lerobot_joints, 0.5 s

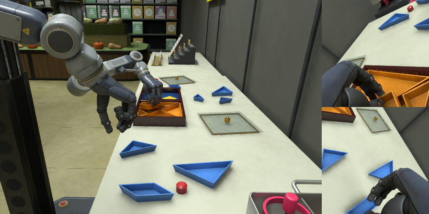R joints 95 100 -105 115 106 -42 -24, 370 -330 197, -7 -5 -100, 82 57 -9, 14, tips 15 32 124, 23 61 126, 7 61 125, -10 40 66, -22 39 59. L joints -57 31 98 104 19 -97 -84, 439 168 73, 13 -17 -98, -70 69 -21, 0, tips 15 -41 124, 24 -52 125, 6 -53 125, -10 -43 56, -22 -42 51. Torso joints 630. Base. Camera 486 -833 445, -1 93 -36, 100 2 1
{"right_j1.pos": 95.3, "right_j2.pos": 99.5, "right_j3.pos": -105.0, "right_j4.pos": 114.9, "right_j5.pos": 105.7, "right_j6.pos": -42.4, "right_j7.pos": -24.5, "right_grip.pos": 15, "right_thumb_x.pos": 14.8, "right_thumb_y.pos": 32.2, "right_thumb_z.pos": 124.4, "right_index_x.pos": 23.3, "right_index_y.pos": 61.1, "right_index_z.pos": 125.7, "right_middle_x.pos": 6.6, "right_middle_y.pos": 61.1, "right_middle_z.pos": 125.0, "right_ring_x.pos": -10.0, "right_ring_y.pos": 40.0, "right_ring_z.pos": 65.8, "right_little_x.pos": -21.5, "right_little_y.pos": 39.3, "right_little_z.pos": 59.5, "left_j1.pos": -56.9, "left_j2.pos": 30.7, "left_j3.pos": 98.1, "left_j4.pos": 103.8, "left_j5.pos": 19.1, "left_j6.pos": -97.5, "left_j7.pos": -84.2, "left_grip.pos": 0, "left_thumb_x.pos": 14.5, "left_thumb_y.pos": -40.8, "left_thumb_z.pos": 123.5, "left_index_x.pos": 24.4, "left_index_y.pos": -51.6, "left_index_z.pos": 124.9, "left_middle_x.pos": 5.8, "left_middle_y.pos": -53.0, "left_middle_z.pos": 124.6, "left_ring_x.pos": -10.2, "left_ring_y.pos": -42.8, "left_ring_z.pos": 55.8, "left_little_x.pos": -22.0, "left_little_y.pos": -41.9, "left_little_z.pos": 50.7, "t1.pos": 629.9, "forward.pos": 0.0, "left.pos": 0.0, "turn_left.pos": 0.0}

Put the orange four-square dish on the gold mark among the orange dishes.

{"right_j1.pos": 95.3, "right_j2.pos": 99.5, "right_j3.pos": -105.0, "right_j4.pos": 114.9, "right_j5.pos": 105.7, "right_j6.pos": -42.4, "right_j7.pos": -24.5, "right_grip.pos": 14, "right_thumb_x.pos": 14.9, "right_thumb_y.pos": 32.0, "right_thumb_z.pos": 123.8, "right_index_x.pos": 23.3, "right_index_y.pos": 60.4, "right_index_z.pos": 124.9, "right_middle_x.pos": 6.6, "right_middle_y.pos": 61.2, "right_middle_z.pos": 125.0, "right_ring_x.pos": -10.1, "right_ring_y.pos": 39.9, "right_ring_z.pos": 65.5, "right_little_x.pos": -20.8, "right_little_y.pos": 39.4, "right_little_z.pos": 59.1, "left_j1.pos": -59.3, "left_j2.pos": 29.3, "left_j3.pos": 101.8, "left_j4.pos": 100.8, "left_j5.pos": 21.3, "left_j6.pos": -94.0, "left_j7.pos": -87.0, "left_grip.pos": 0, "left_thumb_x.pos": 20.1, "left_thumb_y.pos": -77.7, "left_thumb_z.pos": 101.9, "left_index_x.pos": 18.2, "left_index_y.pos": -31.8, "left_index_z.pos": 114.5, "left_middle_x.pos": 5.0, "left_middle_y.pos": -35.1, "left_middle_z.pos": 113.1, "left_ring_x.pos": -10.6, "left_ring_y.pos": -42.4, "left_ring_z.pos": 55.7, "left_little_x.pos": -21.3, "left_little_y.pos": -41.0, "left_little_z.pos": 51.1, "t1.pos": 629.9, "forward.pos": 0.2, "left.pos": 0.1, "turn_left.pos": 0.0}
